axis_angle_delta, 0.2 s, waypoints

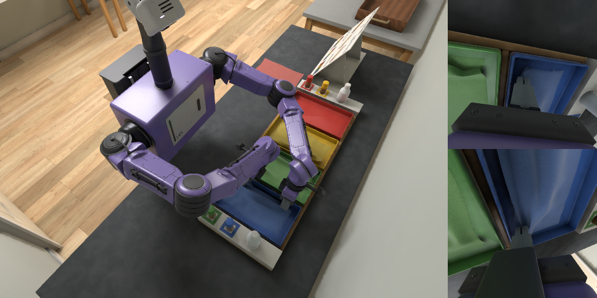R 370 1 845, -24 -26 -94, 4 -97 26, 2. L 555 -1 844, 0 -26 -97, -1 -97 26, 2. Base. Camera 600 -436 1800, -33 45 -83, 83 56 -3

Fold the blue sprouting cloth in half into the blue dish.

right position: 0.0 0.0 0.1; rotation: 0.60 0.53 0.59 0.4; gripper: 0.0
left position: 0.0 0.0 0.2; rotation: 0.20 -0.86 -0.46 0.1; gripper: 0.0
base: 0.0 0.0 0.0
